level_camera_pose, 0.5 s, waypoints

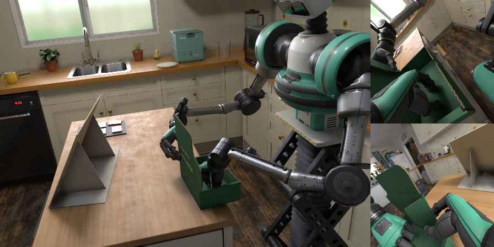R -63 544 998, 41 50 -76, -87 -2 -49, 15, tips 15 21 125, 24 51 126, 7 51 125, -10 40 66, -22 39 59. L 49 638 917, -7 100 -3, 27 -1 -96, 26, tips 15 -26 124, 24 -67 125, 6 -67 125, -10 -41 66, -22 -40 59. Base. Camera 1516, -3 39 92, 100 8 0
R484636500541550424413498451015t500500500i500500500m500500500r500500500l500500500 L512659479493600497527499404026t500500500i500500500m500500500r500500500l500500500 B500500500

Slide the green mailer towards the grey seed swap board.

R484637499542550424413499451000t504539487i495482490m498484490r500500495l501501495 L512663479494600495527496404038i503475502l500500499
